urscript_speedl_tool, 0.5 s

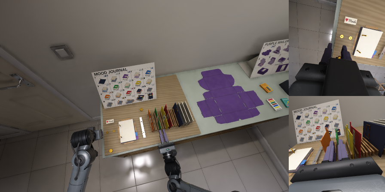R 113 783 153, -21 0 98, 98 0 21, 13. L -279 742 130, -5 97 25, 98 0 21, 30. Base. Head 0 62. Camera 1689, 0 88 47, 100 0 0

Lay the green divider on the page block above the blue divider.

speedl(in_tool([-0.001, 0.000, 0.046, 0.00, 0.00, 0.00]), a=5) # right
rq_move(220) # right
speedl(in_tool([0.000, 0.000, 0.000, 0.00, 0.00, 0.00]), a=5) # left
rq_move(173) # left
set_base([0.000, 0.000, 0.000])
set_head([0.00, 0.00])
